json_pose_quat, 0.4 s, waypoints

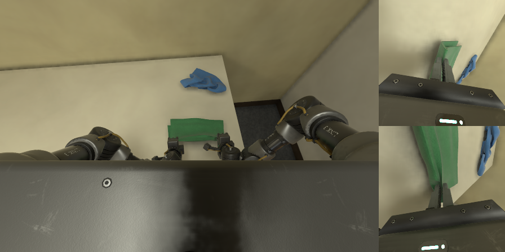R 394 -153 210, 68 5 -74, 73 7 68, 7. L 374 73 210, 68 5 -73, 72 6 69, 4. Base. Head 0 66. Camera 109 -2 995, 41 0 -91, 0 -100 0
{"right": {"position": [0.394, -0.153, 0.210], "rotation": [0.249, 0.630, 0.686, 0.265], "gripper": 0.007}, "left": {"position": [0.374, 0.073, 0.210], "rotation": [0.251, 0.630, 0.684, 0.271], "gripper": 0.004}, "base": [0.000, 0.000, 0.000], "head": [0.000, 1.151]}

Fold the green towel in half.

{"right": {"position": [0.377, -0.153, 0.200], "rotation": [0.260, 0.626, 0.680, 0.280], "gripper": 0.008}, "left": {"position": [0.356, 0.073, 0.199], "rotation": [0.262, 0.624, 0.681, 0.280], "gripper": 0.002}, "head": [0.001, 1.150]}
